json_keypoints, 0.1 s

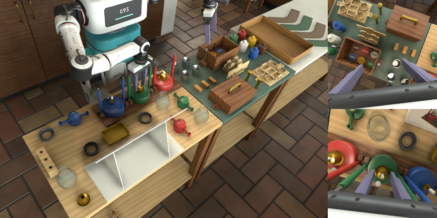R 325 -31 78, 0 0 -100, 17 -99 0, 51. L 345 443 229, 22 13 -97, 50 -87 0, 128. Base. Camera 1107 -633 1059, -45 47 -76, 63 77 10
{"right": {"points": [325.0, -30.6, 197.6, 318.8, 4.1, 77.5, 331.0, -65.8, 77.7]}, "left": {"points": [318.1, 427.1, 345.0, 381.7, 378.5, 228.9, 308.1, 507.0, 229.3]}, "base": [0.0, 0.0, 0.000]}

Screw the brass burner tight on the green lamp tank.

{"right": {"points": [324.8, -30.6, 197.5, 303.6, -2.6, 77.4, 346.1, -59.2, 77.5]}, "left": {"points": [318.0, 427.1, 345.0, 381.6, 378.5, 228.9, 308.1, 507.0, 229.2]}, "base": [-0.2, 0.0, 0.000]}
